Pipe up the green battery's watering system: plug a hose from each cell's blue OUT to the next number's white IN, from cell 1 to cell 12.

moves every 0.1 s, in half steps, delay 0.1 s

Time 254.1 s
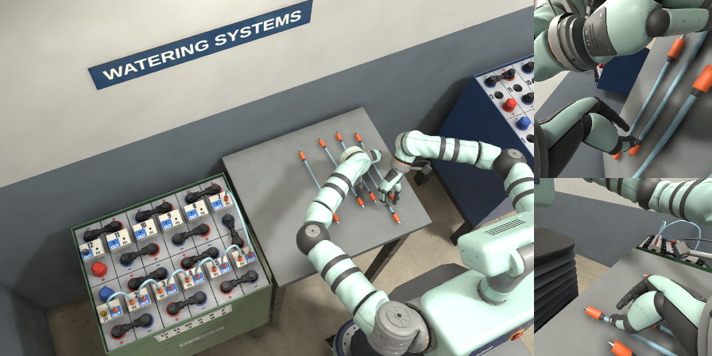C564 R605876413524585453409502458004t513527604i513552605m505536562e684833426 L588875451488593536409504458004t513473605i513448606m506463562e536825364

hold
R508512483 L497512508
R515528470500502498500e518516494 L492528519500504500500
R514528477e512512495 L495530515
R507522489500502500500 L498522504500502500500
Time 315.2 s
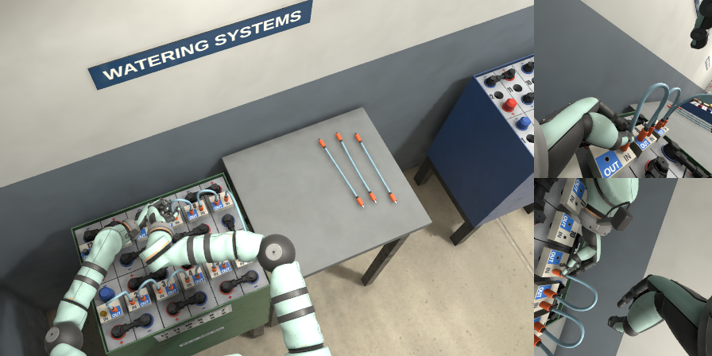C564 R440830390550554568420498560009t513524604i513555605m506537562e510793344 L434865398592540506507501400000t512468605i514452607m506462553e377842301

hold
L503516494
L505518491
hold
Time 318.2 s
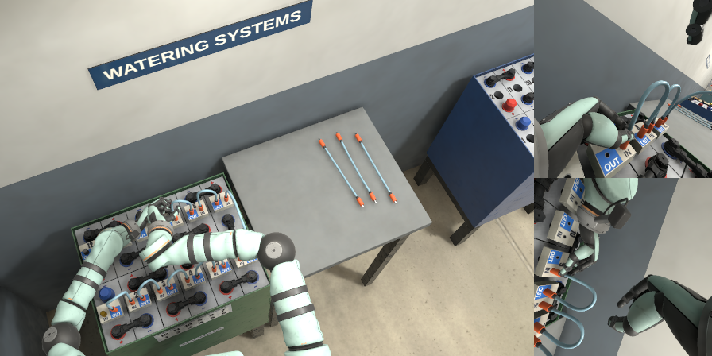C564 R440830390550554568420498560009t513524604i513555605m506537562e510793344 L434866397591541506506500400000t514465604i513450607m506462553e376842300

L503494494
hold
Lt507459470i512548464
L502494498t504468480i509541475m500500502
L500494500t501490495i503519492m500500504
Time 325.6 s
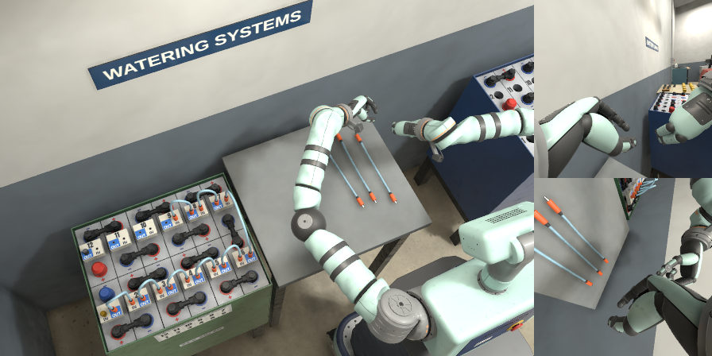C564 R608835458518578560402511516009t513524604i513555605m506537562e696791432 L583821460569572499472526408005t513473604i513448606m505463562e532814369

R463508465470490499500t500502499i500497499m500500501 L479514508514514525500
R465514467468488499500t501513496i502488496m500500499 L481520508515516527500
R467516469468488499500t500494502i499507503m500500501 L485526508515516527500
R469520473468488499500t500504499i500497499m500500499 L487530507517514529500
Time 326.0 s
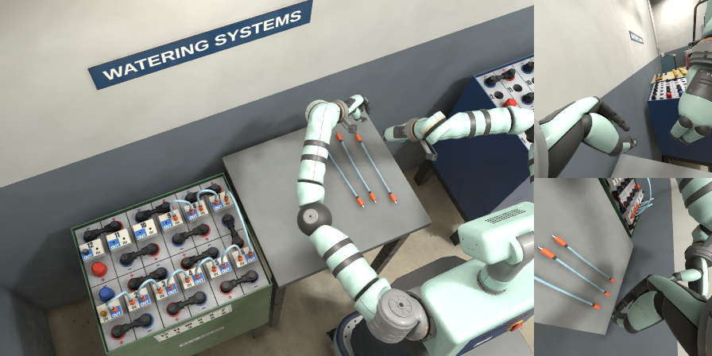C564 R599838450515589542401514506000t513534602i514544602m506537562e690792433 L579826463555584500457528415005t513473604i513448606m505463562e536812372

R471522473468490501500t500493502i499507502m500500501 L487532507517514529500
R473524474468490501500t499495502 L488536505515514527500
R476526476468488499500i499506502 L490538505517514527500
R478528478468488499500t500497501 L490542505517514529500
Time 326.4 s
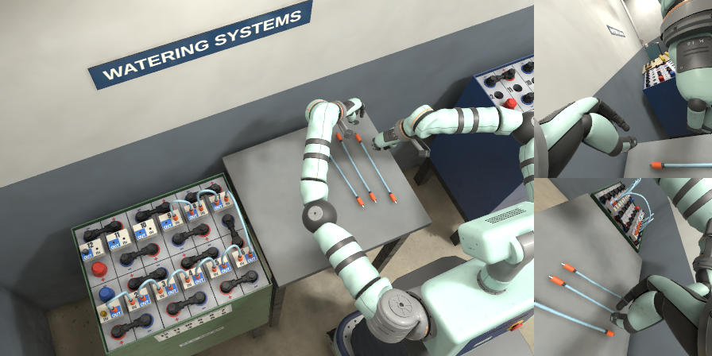C564 R593844444513597520401515494002t513529604i513550605m506537562e684797434 L575835465537593506442528424005t513473604i513448606m505463562e540813375

R478532478468490499500 L490542503517514529500
R480532478468490499500 L492542503517514527500
R482534480468490499500 L492546501517514527500
R484536481468490497500 L494548501519514526500
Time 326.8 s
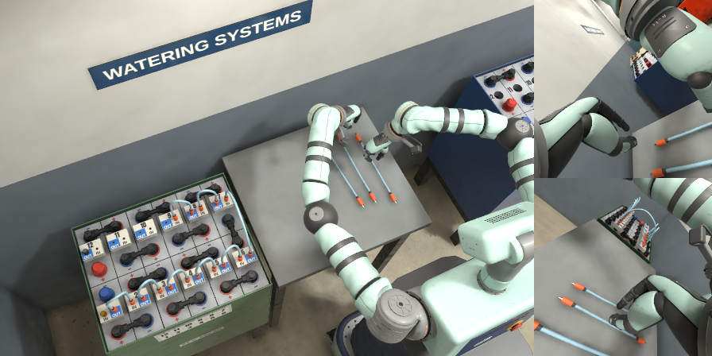C564 R588853438514599493403513481005t513527604i513552605m506537562e675807434 L572847467515597516427522436005t513473604i513448606m505463562e541818375

R486538483468488497500 L496548500519516526500
R488538483468488499500 L496550500517516527500
R491540485468490499500 L498552500519514526500e502520500
R495542486470490497500 L500554500518514524500
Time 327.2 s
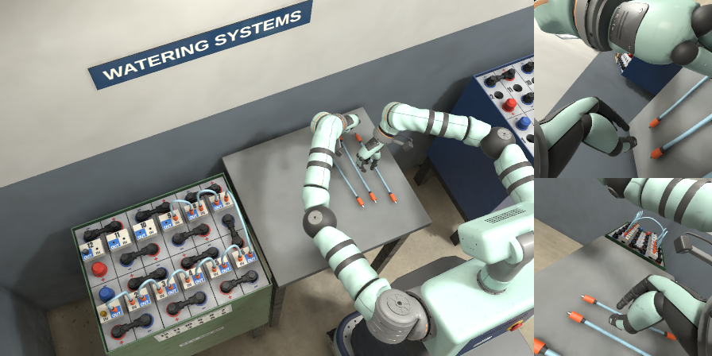C564 R585862435517594470405508470005t513527604i513552605m506537562e667817432 L570859469498596529416515447005t513473604i513448606m505463562e540823373

R499544488472490497500 L502552498518514524500
R505540489476492498500e460550478 L504550498514514521500
R509536489482492498500e468546477 L506544497511512515500
R511532493488494497500e476536480 L508536497509508511500
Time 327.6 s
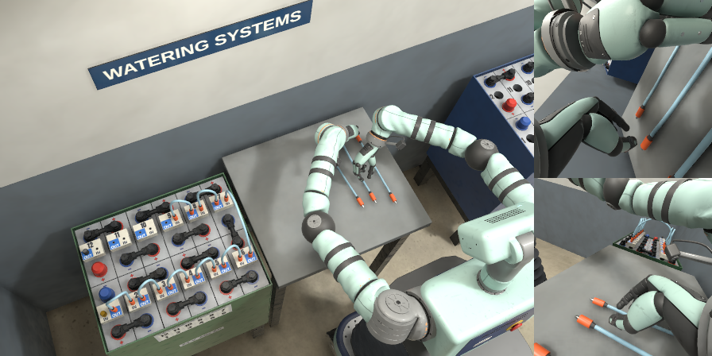C564 R585870432521587455407504463005t513527604i513552605m506537562e661825428 L570869469488591539410507457005t513473604i513448606m505463562e541827372

R514526495494496499500e485530485 L506526497505506508500
R512514497e491520489 L506514495502504504500
R508506497500498500500e493512493 L506504495
Re491506495 L504500496
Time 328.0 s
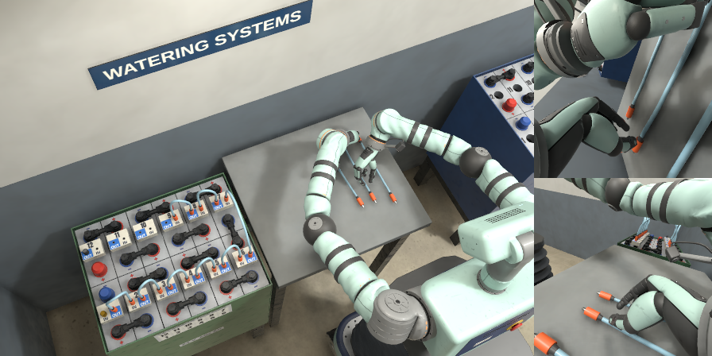C564 R587875432523584451408502460005t513527604i513552605m506537562e658831426 L571875470486589543408504461005t513473604i513448606m505463562e542831372

R504498498 L502498498500502500500
hold
hold
hold
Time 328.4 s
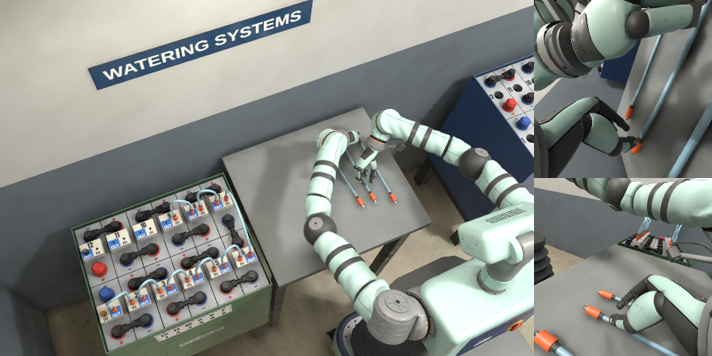C564 R587876432524584451409503460005t513527604i513552605m506537562e659832425 L571875470486589543408504462005t513473604i513448606m505463562e542832372

hold
L500496496
L498496496
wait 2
L502496496
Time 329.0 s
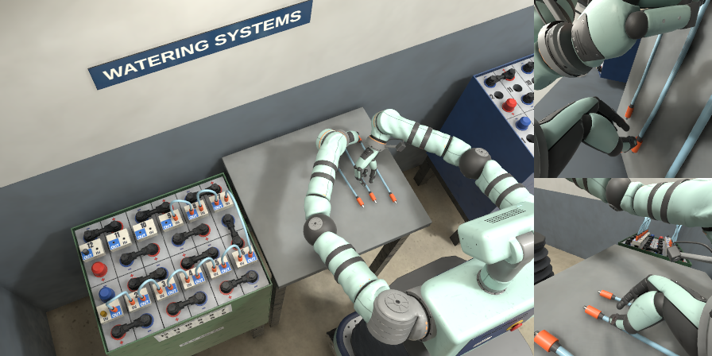C564 R587876432524584451409503460005t513527604i513552605m506537562e659832425 L571875470486589543408504462005t513473604i513448606m505463562e542832372

hold
R507506487 L500506502
R513520473496502498500 L497522512502502500500
R515526470 L497528514
R510524481496502498500 L501526508502502502500
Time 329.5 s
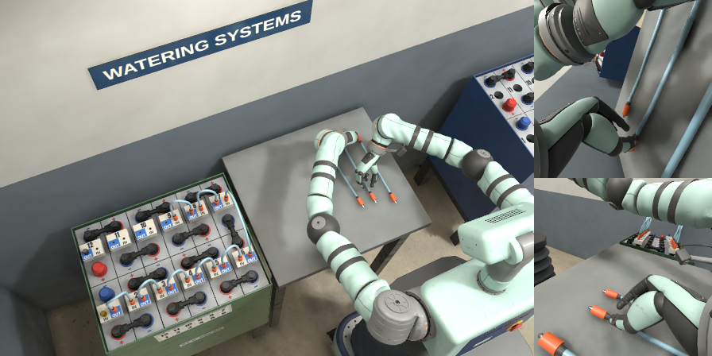C564 R589879428524583450408503460005t513527604i513552605m506537562e661835426 L570879472487589544407505462005t513473604i513448606m505463562e545833373

R505518493 L500518502502502502500
R502512498 L500510498
R502506496 L500506496
hold
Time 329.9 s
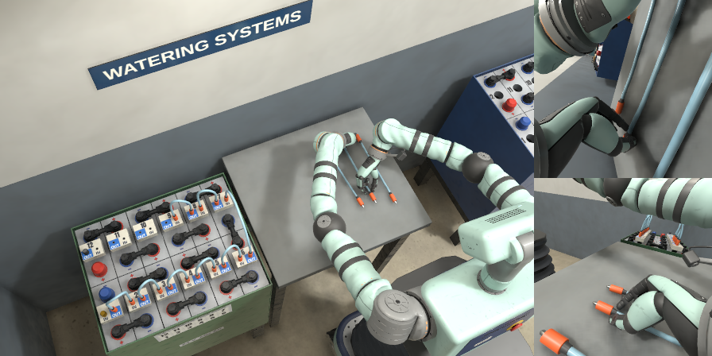C564 R590883427524582448408502461004t513527605i513551605m506537562e662838425 L570882473487588545407505463004t512473604i513448606m505463562e549834375

hold
Rt499500500 Lt502501501
hold
Lt501496501i500505500
Ri499502501
L500504498t502495500i501506500
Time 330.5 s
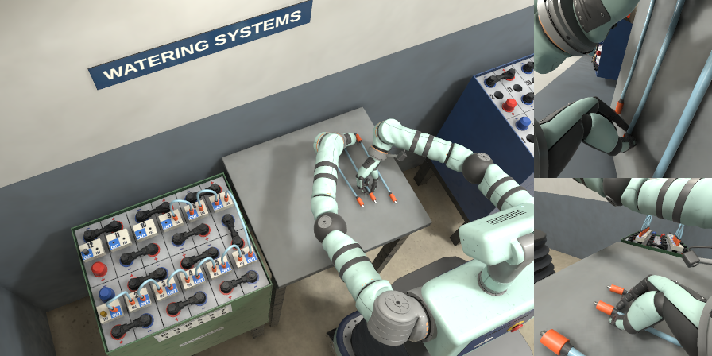C564 R590883427524582449408502461004t513527604i513551605m506537562e662838425 L570882473486588545407504463002t511472605i513450606m505463562e549834375

Lt502493499i501507499
Li501506498
Ri499503500 Lt503486496i502513495m500500498
Lt504479492i504520491m500500497
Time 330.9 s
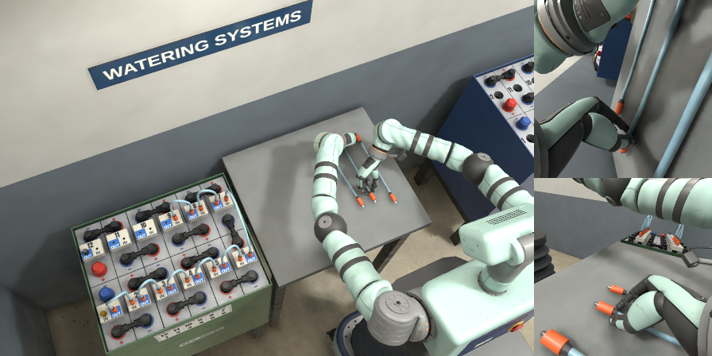C564 R590883427524582448408502461004t513527604i513551605m506537562e662838425 L570882473487588545407505463000t511470605i513452606m505463562e549834375

L500504498t504478491i504523490
Rt499499500i499503501 Lm500500497
hold
Lm500500497
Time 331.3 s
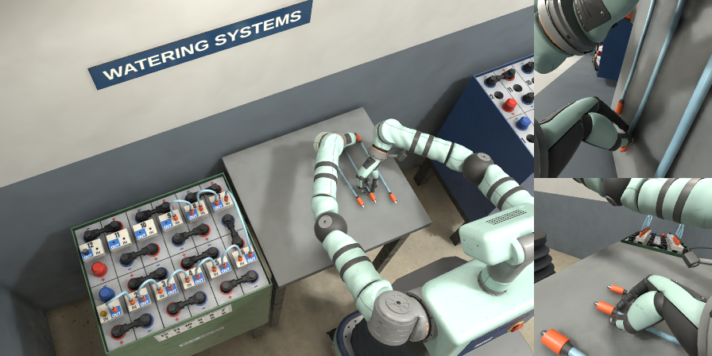C564 R590883427524582448408502461004t513527604i513551605m506537562e662838425 L570882473487588545407505463000t511468605i514452606m505463559e549834375

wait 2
Lm500500498
Ri499504501 L500502496
L500500496
L500494496m500500498
L500488496
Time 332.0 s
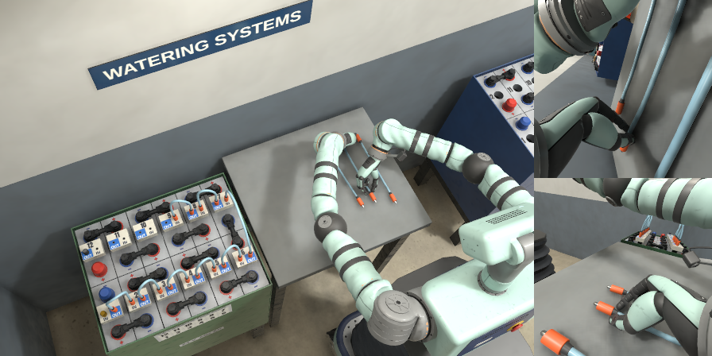C564 R590883427524582448408502461004t513527604i513551605m506537562e662838425 L570882473487588545407505463000t512468605i514452606m505463555e549834375

Ri499505501 L500484496t503481493i503519492m500499498
L500486496t502487495i501514495
L500490498t502489496i502512496
Rt498499501
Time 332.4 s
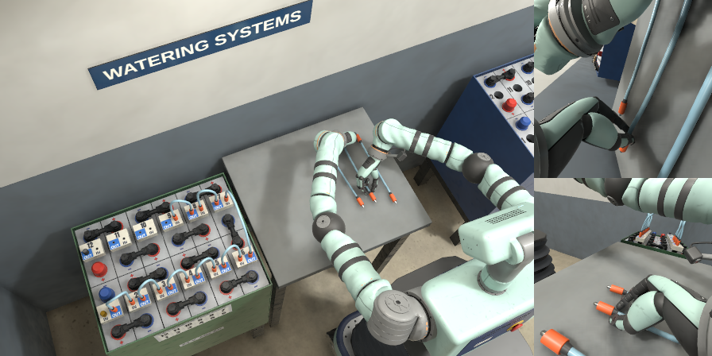C564 R590883427524582448408502461004t513527604i513551605m506537562e662838425 L570880473487588545407504463000t511469605i513452606m505462553e548833375

L502496496
L502496496
Rt498499500i498505500
hold
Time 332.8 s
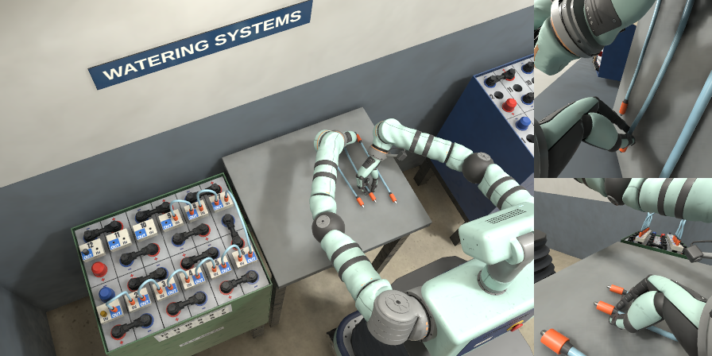C564 R590883427524582448408502461004t513527605i513552605m506537562e662838425 L570880473487588545407504463000t511469605i514452606m505462553e548833375

R500504498t499506499i500496500
Ri500497501
R500504498i500496500
Rt500503500i501494500
Rt500506498i501492498m500500499
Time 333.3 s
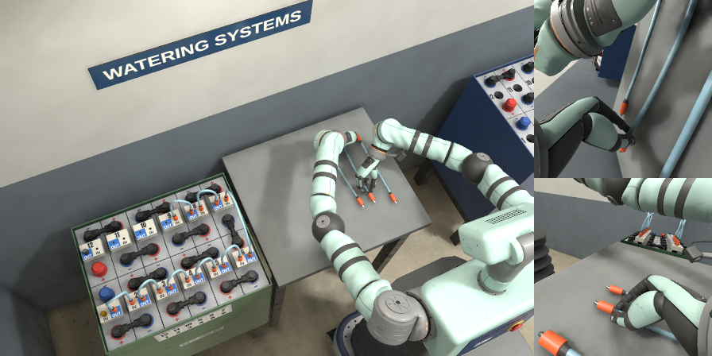C564 R589883427524582448408502461000t513531605i513550606m506537562e662838425 L570880473487588545407505463000t511469605i514452606m505462553e548833375

Rt501514495i502485494m500500497
Rt502522491i504479490
Rm500500497
Rm500500497
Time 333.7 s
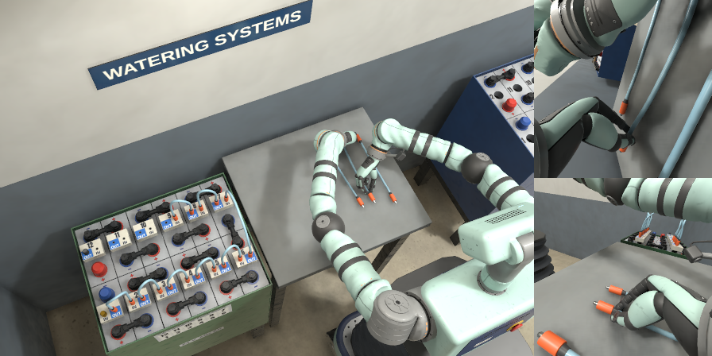C564 R589883427524582448408502461000t513532604i513548606m506537560e662838425 L570880473487588545407505463000t511469605i514452606m505462553e548833375

R504500500t502520492
R504496500m500500497
R504490498i504479491
R502488496t502517494i504482493m500500497
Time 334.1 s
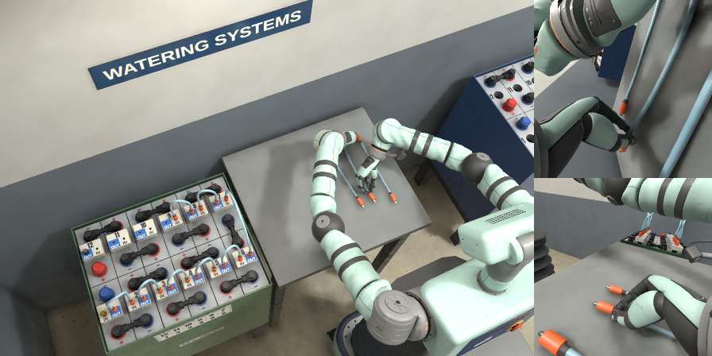C564 R589883427524582448408502461000t513532604i513548606m506537557e662838425 L570880473487588545407505463000t511469605i514452606m505462553e548833375

Rt501512496i502487495
Rt501510497i502489496m500500498
Rm500501498
hold
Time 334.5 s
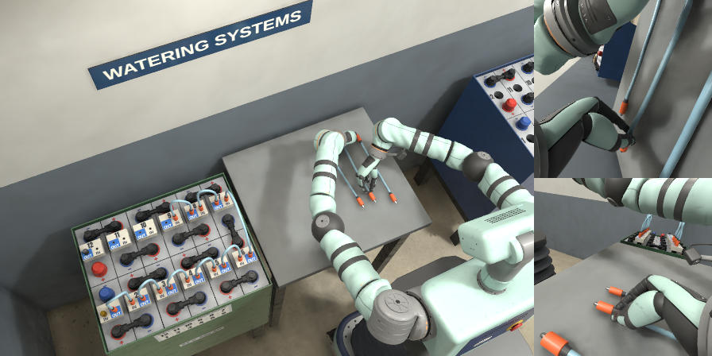C564 R589881427524582449408503461000t513532605i513549606m506537554e662837425 L570880473487588545407504463000t511469605i514452606m505462553e548833374

R500490496t501515494i503483493m500501500 L500490496t503482494i503517493m500500501
R495478492502500500500t503522490i505476489 L493478493498500500500t504475490i505524489
R489464487508500499500t503523490 L487464487494500497500t504475489i504525488
R484452479516500498500m500500499 L480452480487500495500m500500499
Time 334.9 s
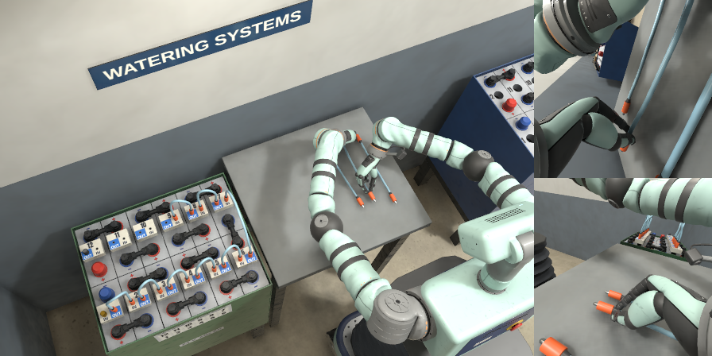C564 R588879427524583450408503461000t513532605i513549606m506538553e663836426 L569877472487589544407504463000t511469605i514452606m505462554e547833374

R479444470524500496500t503525488i505473487 L473442472481498494500t504473487i505527486
R476434460530498495500t504529485i507469483 L468436463477496490500t504475489i505525488
R478434456533496493500t505533481i508466479 L466436455473494489500
R477440454535498491500t506537477i509463475 L467440451471492489500t504473487i505527486
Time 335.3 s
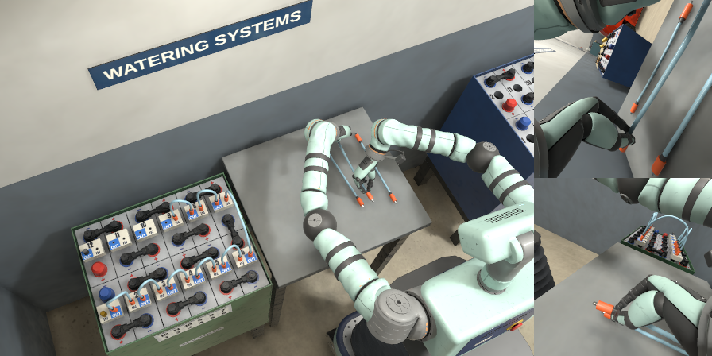C564 R584866420527590467409514462000t513532605i513548606m506538553e663829428 L563865466492595530408504461000t511469605i513453606m505462553e541826373

R481446454535500493500t507540472i510460470e474432502 L473446448473492491500t505468483i506531482e475462492
R485450453537500492500t507543468i511457465e472432499 L477452448473492489500t506464480i508535478e477466490
R488452455537500492500 L479454448473492489500t507461476i509538474
R490456457535502493500 L483460447473492489500
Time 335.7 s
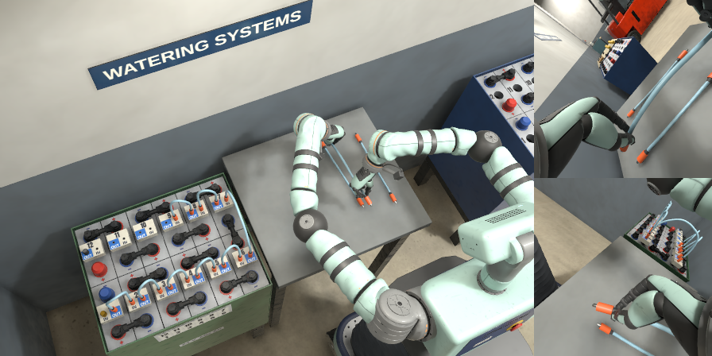C564 R580855411534594494410530468000t513533604i513549606m506538553e659814429 L557854454499600509411503454000t511468605i514453606m505462553e534818370

R494460456536504495500 L487462449473494489500
R498464456536506495500 L491464447473494489500t508458472i510541469
R502464458536508495500 L497464446473492487500t507463478i509537476
R506466459536508497500 L503466445473492487500t505469484i506531482m500500499
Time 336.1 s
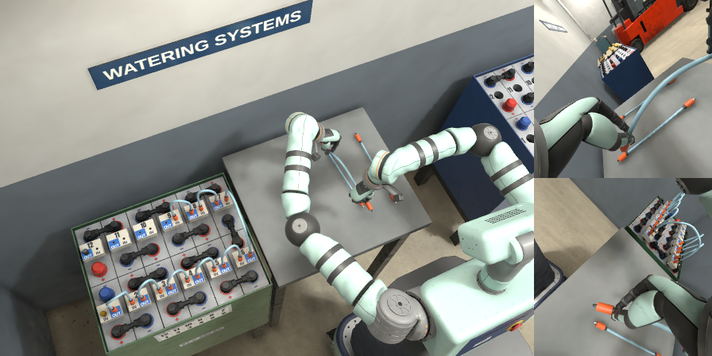C564 R578847403538590519411542481000t513534604i513549606m506538553e651799426 L554846442508599489414501449000t511468605i513452606m505462553e529814366

R514468460536510499500 L511470445473492487500
R523470464536512499500 L519474446475492486500t506465480i508535478
R539474466532512499500 L535476450477492486500t507461476i509539474
R559476470528510501500 L556478452479492486500t508458472i510541469m500500501
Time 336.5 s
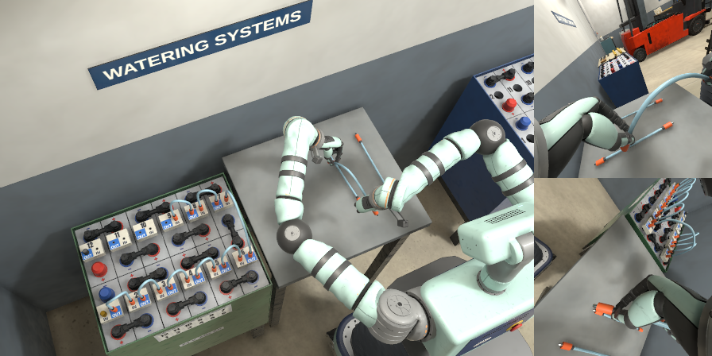C564 R583840394542581541411545503000t513534604i513549606m506538553e645780417 L558840429521593469418499443000t511468605i513452606m505462552e522812360

R572480479520504502500 L567484463483492490500t509455467i511544464
R573488489 L567490482491494495500e500498500
R554494497500498498500 L550494493
R526498501 L524496498t508457470i510543467
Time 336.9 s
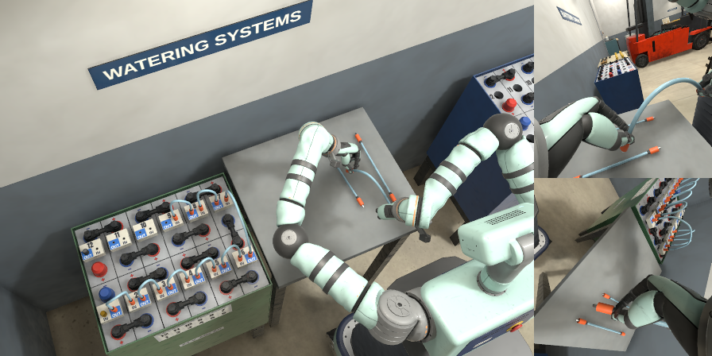C564 R597837392541577549410543508000t513534604i513549606m506538553e652771416 L571837423527589463420499439000t511467605i513452606m505462553e521811358

L506498499t507463477i509538474m500500499
Rt506538475i509460472 Lt506469484i507533482m500499498
Rt505532482i508465479m500500498 Lt504475489i505526488
Rt503526487i506471485 Lm501500500
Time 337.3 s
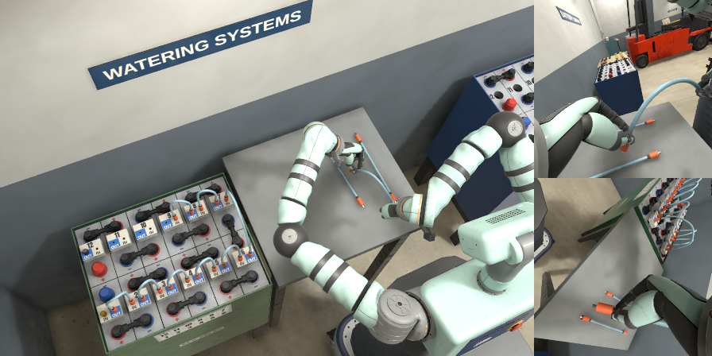C564 R597838392542577548411544507000t513533604i513549606m506538552e652771417 L571838424527589463420499439000t511468605i513452606m505461551e521811358

Rt503523490i505475488m500500499 Lm500501501
Rm500500501
B500504500
B500511501
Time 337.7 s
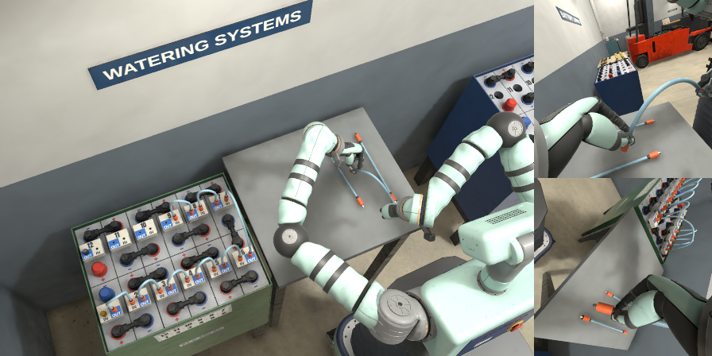C564 R598838392542577548411544507000t513533605i513549606m506538552e652771417 L571838424527589463420499439000t511469605i513453606m505462552e520811358

R498498496502500500500 B501519501
B501527502
Rt503523489 B501534502
B501540502
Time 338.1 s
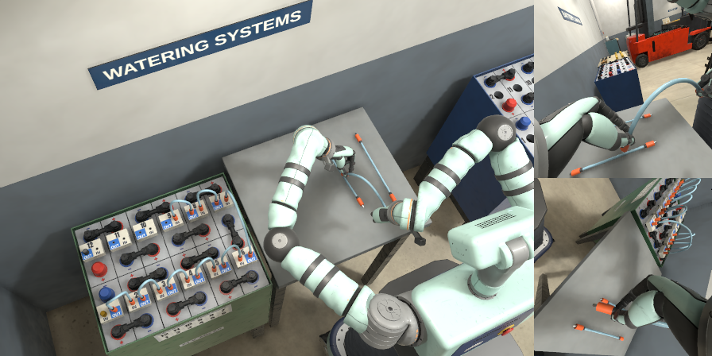C564 R589838388542577549410544507000t513533605i513549606m506538552e644771414 L563838420527589463421499439000t511469605i513453606m505462552e514811355

B501546503
B501552504
B501557504
B501560503
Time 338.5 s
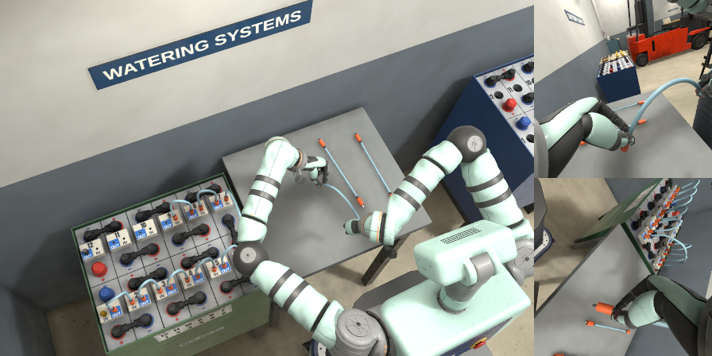C564 R569838379541577549410544506000t513533605i513549606m506538552e625771406 L542838411527589463421499438000t511469605i513453606m505462552e495811346

B501564504
B502567504
B502569504
B502570504
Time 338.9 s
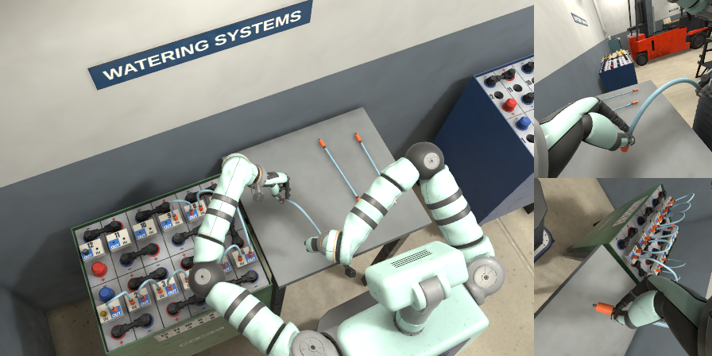C564 R541838367541577550410544505000t513533605i513549606m506538552e598771394 L514837398528589464422499437000t511469605i513453606m505462552e469811333

B501570505
B501569505
B501568504
B502566504
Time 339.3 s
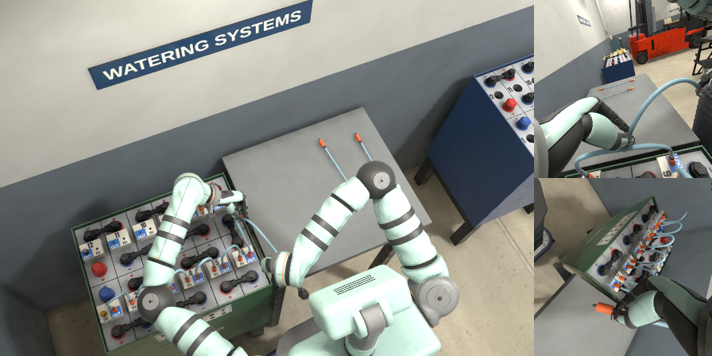C564 R512838353540577550410544504000t513533605i513549606m506538552e569771381 L484838383528589464423499436000t511469605i513453606m505462552e440811318

B502563504
B501559504
Lt505469485i506530484 B501555503
Lt504474488i505526487 B501550503
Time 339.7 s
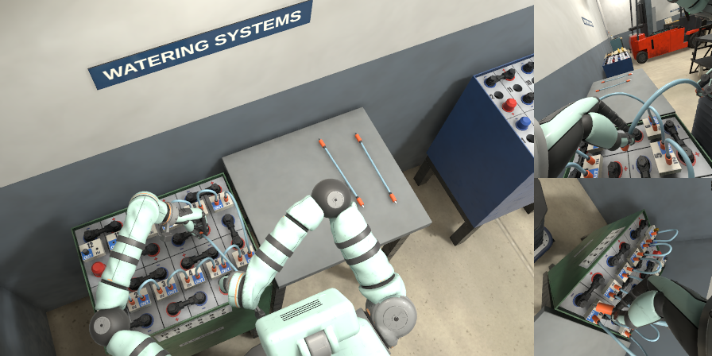C564 R486838340540577551410544503000t513533605i513549606m506538552e542771369 L458838371529589464424499435000t511469605i513453606m505462552e414811304

R506496499 B501544503
B501537503
B501531502
B501524501
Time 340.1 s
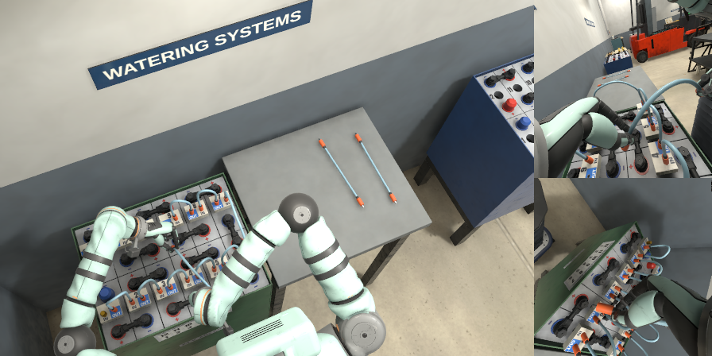C564 R467838331539576551410544502000t513533605i513549606m506538552e521771359 L439838361529589465424499435000t511469605i514453606m505462552e393811293

B500516501
B500509501
hold
hold
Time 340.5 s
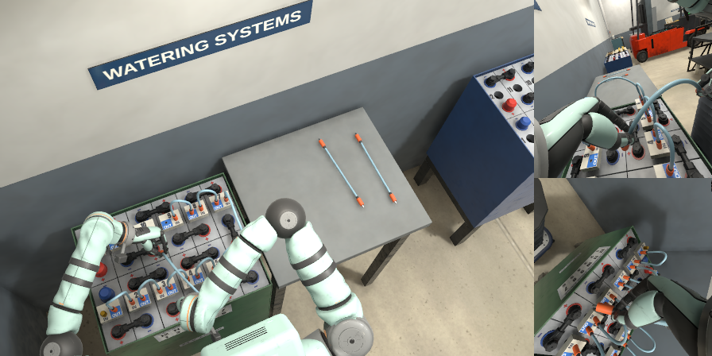C564 R463838329539576551410544502000t512533605i513549606m506538552e516771357 L435838359529589465424499435000t511469605i514453606m505462552e389811291

hold
hold
hold
hold
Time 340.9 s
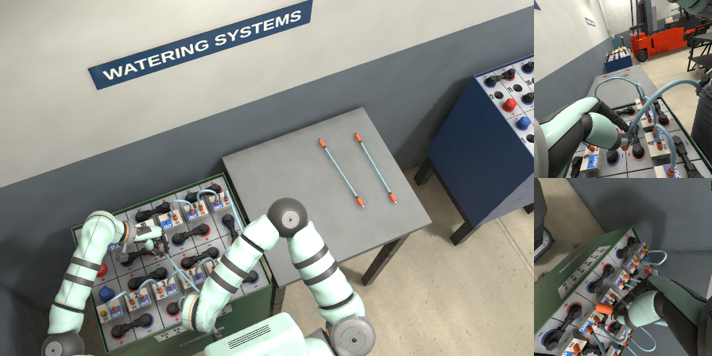C564 R463838329539577551410544502000t512533605i513549606m506538552e516771357 L435838359529589465424499435000t511469605i514453606m505462552e389811290

hold
hold
R491498507504496502500 L483498496496492498500
R477502514509490505500 L461502492493484495500
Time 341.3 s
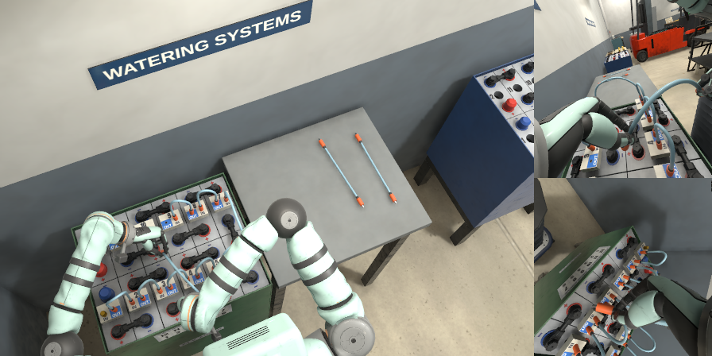C564 R463838329539576552410544502000t512533605i513549606m506538552e516771357 L435838359530589465425499434000t511469605i514453606m505462552e389811290

R468504519513486507500 L449504489491476491500
R466502525517484508500 L447504489489470489500
R471502531517484512500t503525488i505472487 L453502488489470489500
R473502533515484513500t504530485i506469483 L461502490491470489500
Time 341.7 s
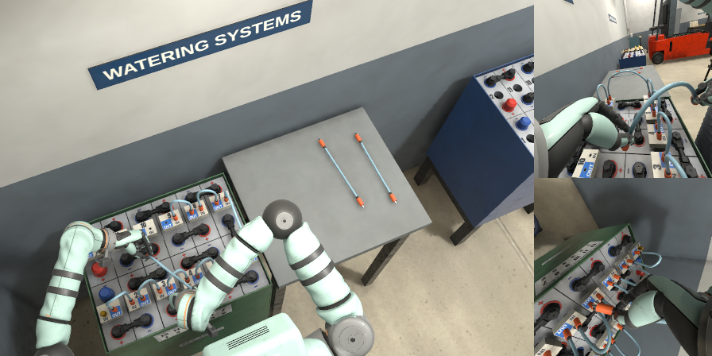C564 R455839335529572563408539497000t512533605i513549606m506538552e514774357 L423839357543583465439498421000t511469605i514453606m505462552e385812284

R475500535513484513500t504529485 L469502491491470489500e487526467
R475502537513484515500t503524489i505475488 L475502490491470487500e487524467
R475502537512484517500 L481504492492468485500
R473502535510486517500i505475488 L483502494495468486500
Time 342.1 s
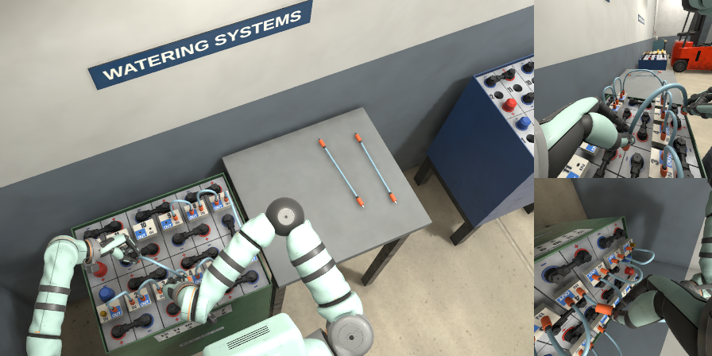C564 R447840344511567573405529488000t512532605i513548606m506538552e517783363 L416840355560575473462498407000t511469605i514453606m505462552e380817273

R473502535510486517500 L487500495495470486500
R473502535510486517500 L492502497496470484500
R473502535506488518500 L494504501498470484500
R473502535504488518500t504528486i506471485 L496504502498470484500
